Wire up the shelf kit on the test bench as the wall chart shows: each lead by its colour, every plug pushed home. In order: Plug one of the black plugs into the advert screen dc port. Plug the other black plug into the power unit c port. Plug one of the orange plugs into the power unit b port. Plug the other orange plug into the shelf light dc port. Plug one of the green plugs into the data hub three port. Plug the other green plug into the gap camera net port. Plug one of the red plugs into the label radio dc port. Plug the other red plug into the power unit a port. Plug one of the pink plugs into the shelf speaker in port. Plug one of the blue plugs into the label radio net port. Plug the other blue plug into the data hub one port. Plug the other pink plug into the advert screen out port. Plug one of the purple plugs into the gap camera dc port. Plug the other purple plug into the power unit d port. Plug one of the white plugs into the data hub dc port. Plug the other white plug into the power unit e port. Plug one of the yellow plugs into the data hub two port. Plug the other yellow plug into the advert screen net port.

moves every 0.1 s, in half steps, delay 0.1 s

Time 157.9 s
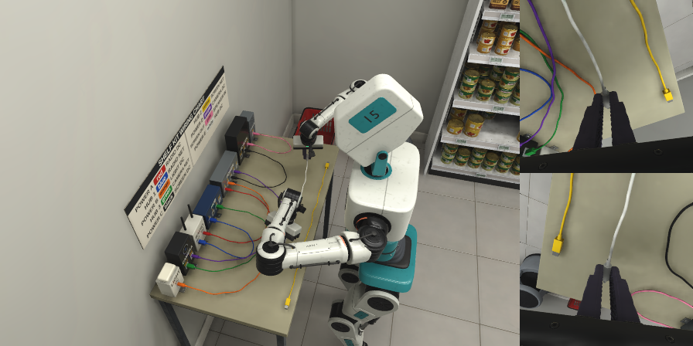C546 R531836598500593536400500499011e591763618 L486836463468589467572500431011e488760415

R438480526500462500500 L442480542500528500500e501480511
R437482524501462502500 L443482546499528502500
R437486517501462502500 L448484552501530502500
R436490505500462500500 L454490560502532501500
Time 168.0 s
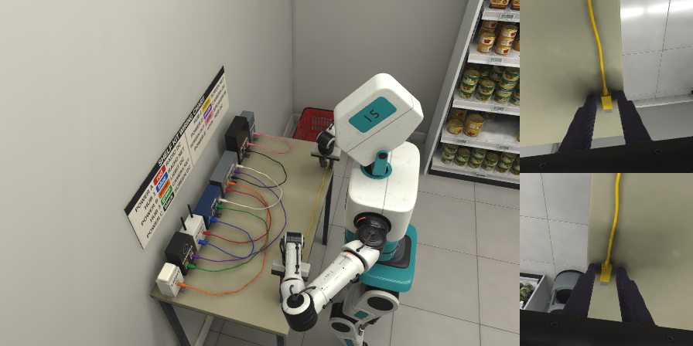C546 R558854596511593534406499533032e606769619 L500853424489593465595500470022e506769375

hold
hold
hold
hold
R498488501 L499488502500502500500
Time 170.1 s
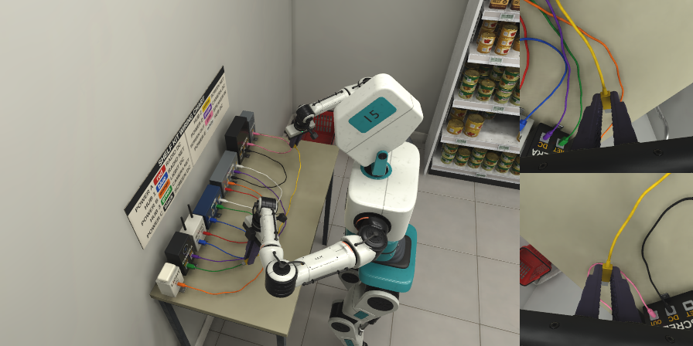C546 R515830611481593530415500447014e597762619 L464831460468593483547500412014e493757398

R434500485500466500500e458492494 L469498593500538500500
R432498485500466500500 L469498593502536501500
R432496485499466502500 L470496591502536501500
R434498485499466502500 L470498591502536501500
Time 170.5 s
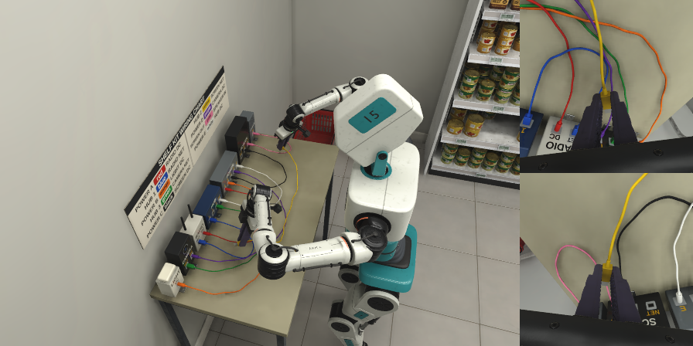C546 R500830608475594524432500427014e588760617 L457830480465593492520499402014e489757412

R437502488499468502500 L471504594502538501500e490504557
R440508493500470500500 L473508594502538501500e492502562
R441510496500470500500 L475510593501536502500
R442514498501472502500 L477514593502536501500
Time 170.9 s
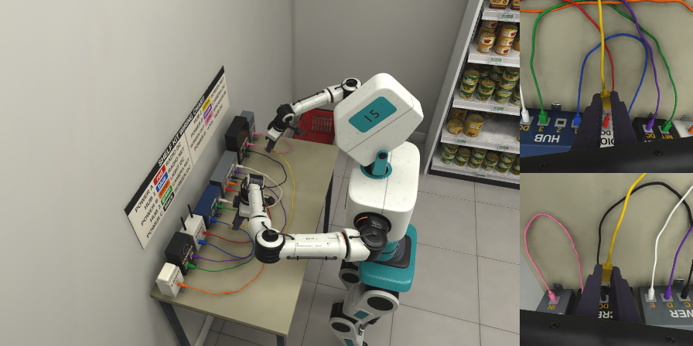C546 R487832606470594517451500413014e579760615 L451831501464593502493499400014e487758426

R444516499501474502500 L476516591502536501500
R443526504500478500500 L467526580502530501500
R440536508500484500500 L458538565501522502500
R440546512499490502500 L453546547501514502500
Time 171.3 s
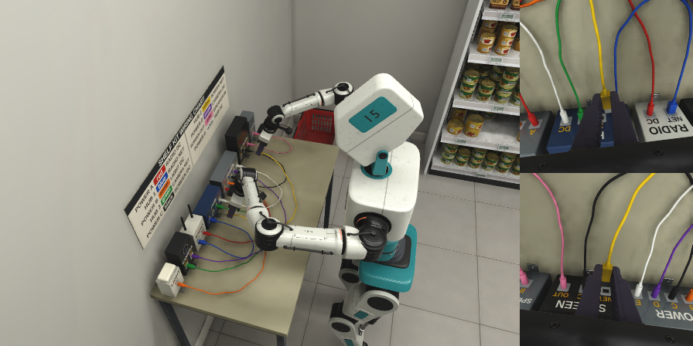C546 R474837606467594512466500406014e569764611 L444837518466593510471500404014e487764440

R448546514 L454546530
R465534513502498501500 L465534515500502500500
R479520507 L477520506
R491508504 L489510501
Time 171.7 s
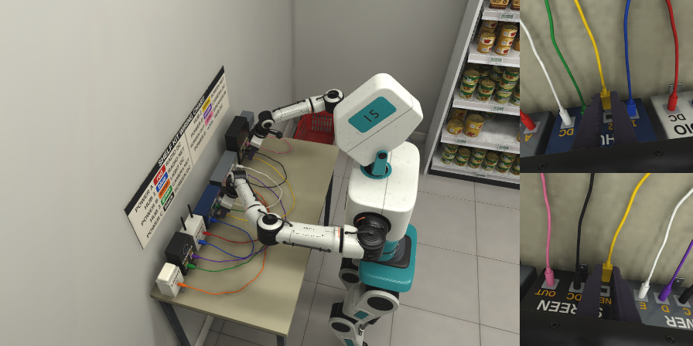C546 R465845609467594512468500405014e562768607 L436845523466593511467500405014e489770447

hold
hold
hold
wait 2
R493498502499500502500 L493498502
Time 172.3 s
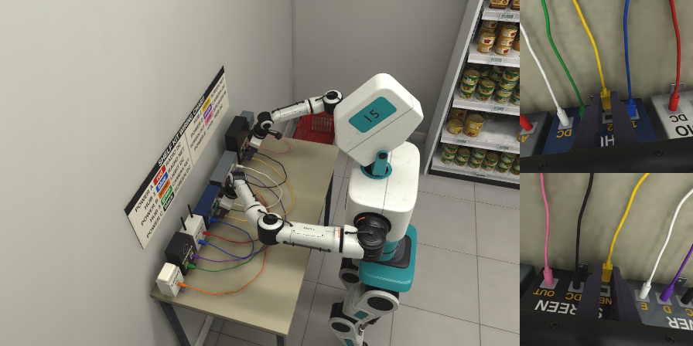C546 R465845609467593512468501405014e561768607 L436845523466593512468500405014e489771447

R486498504 L486498506
R484500504 L485500508502500501500
R484500504 L488502507
R486498504499500502500 L487500502
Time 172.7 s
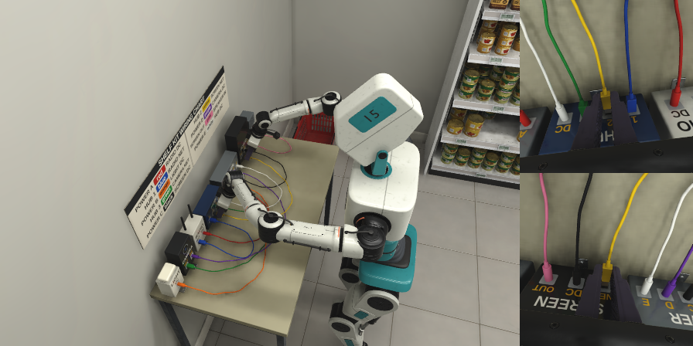C546 R462845610466593511468500405014e559769606 L433845524466593512468501405014e490772450

R486500504 L486500504
R484500504e486496492 L484500506
R482498505 L482500505
R479498507 L482500505
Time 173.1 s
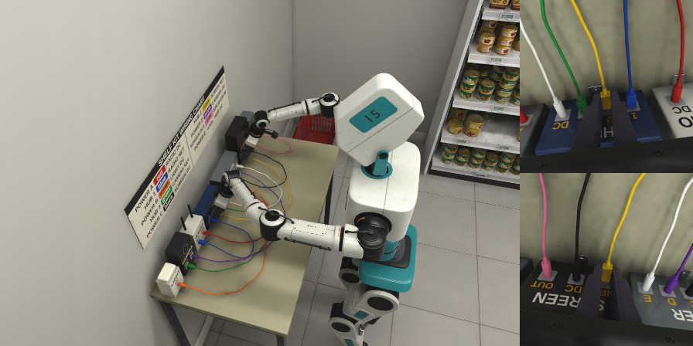C546 R460845611466593511468499405014e556769604 L431845525467594512468500405014e491772453

R479498508 L477500508
R473498509 L473500509
R470500510 L473500509
R473500509 L474500509
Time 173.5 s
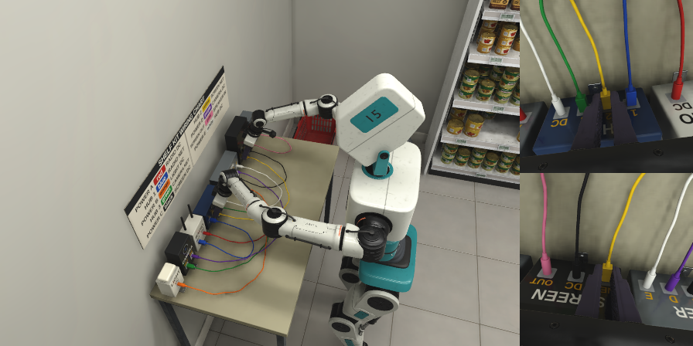C546 R459845611468594511468500405014e554770601 L430845525468594511467500405014e492773456

R479500507 L477500508
R489500503 L486500504
R498500499 L496500501e490488478
R500498500 L498500499
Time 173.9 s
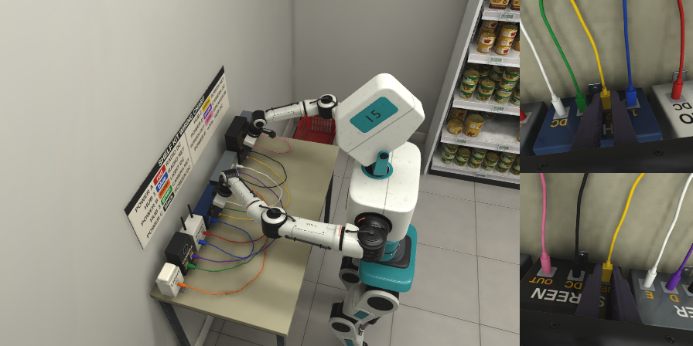C546 R459845611466593511468500405014e555769603 L430845525467594512468500405014e491772454

hold
hold
R498498499500500500513 L496500501500498500513
hold
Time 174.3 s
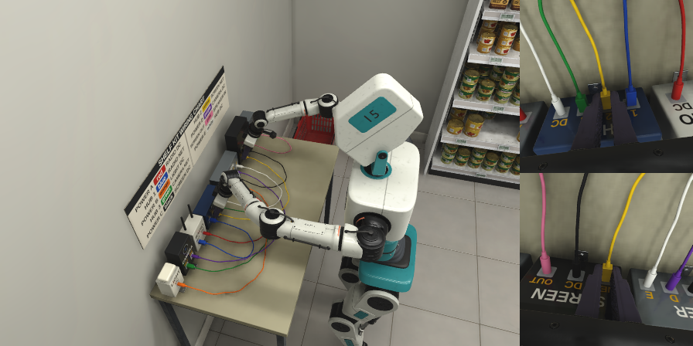C546 R459845611466593511468500405014e556769603 L430845525466593512468500405014e491772453

hold
hold
R502500501 L502498499
R506488500 L507482496499500502500
